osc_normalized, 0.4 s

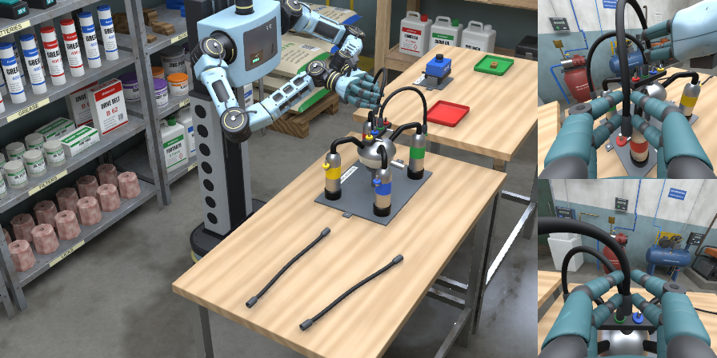R 640 -136 300, 99 -8 -15, -5 -99 16, 6, tips 18 -11 131, 19 11 131, -19 12 131, -19 -13 130. L 549 2 234, 82 -55 -17, -57 -82 -9, 6, tips 18 11 131, 19 -12 131, -19 -13 131, -19 12 130. Base. Camera 1445 -1766 1179, -51 67 -54, 82 58 -5

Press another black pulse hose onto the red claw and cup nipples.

[0.054, 0.141, 0.022, 0.148, -0.174, -0.181, 1.00, 0.000, 0.000, 0.000, 0.000, 0.000, 0.000, 0.000, 0.000, 0.000, 0.000, 0.000, 0.000, 0.079, 0.030, 0.020, -0.186, -0.094, 0.111, 1.00, 0.000, 0.000, 0.000, 0.000, 0.000, 0.000, 0.000, 0.000, 0.000, 0.000, 0.000, 0.000, 0.000, 0.000, 0.000]
